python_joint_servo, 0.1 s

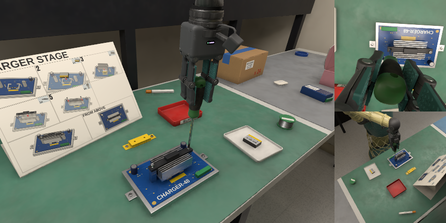R joints 149 21 46 91 -37 -80 43, 716 -71 236, 2 0 -100, 0 100 0, 31. Torso joints 470. Base. Camera 341 162 440, 79 -34 -51, -38 -92 3
arm.servo_j([2.600, 0.367, 0.802, 1.587, -0.644, -1.403, 0.756])
arm.gripper.move(0.031)
torso.move(0.470)
base.move(0.000, 0.000, 0.000)

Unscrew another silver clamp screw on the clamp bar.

arm.servo_j([2.526, 0.423, 0.912, 1.579, -0.729, -1.469, 0.314])
arm.gripper.move(0.000)
